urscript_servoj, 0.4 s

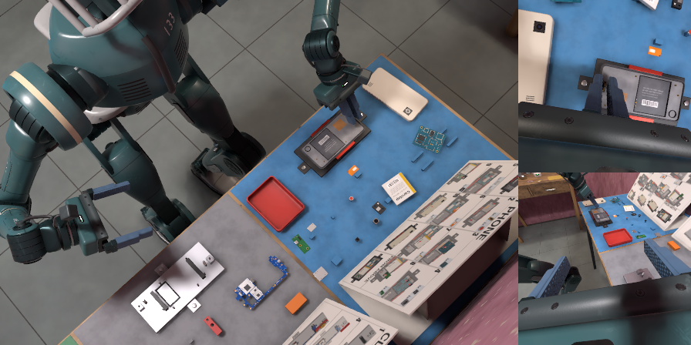R joints -13 33 43 139 -66 89 -49, 287 -232 201, 35 88 -32, 94 -30 18, 110. L joints 54 74 -69 131 -134 67 59, 436 278 43, 54 -3 -84, -6 -100 0, 9. Torso joints 328. Base. Camera 791 -321 1400, -29 24 -93, 73 68 -5
servoj([-0.2270, 0.5707, 0.7559, 2.4245, -1.1506, 1.5580, -0.8482]) # right
rq_move(0) # right
servoj([0.9430, 1.2830, -1.2066, 2.2790, -2.3436, 1.1722, 1.0320]) # left
rq_move(235) # left
set_torso([0.328])
set_base([0.000, 0.000, 0.0000])

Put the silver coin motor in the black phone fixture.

servoj([0.9655, 1.2357, -1.1958, 2.2647, -2.3310, 1.2176, 1.0332]) # left
rq_move(195) # left
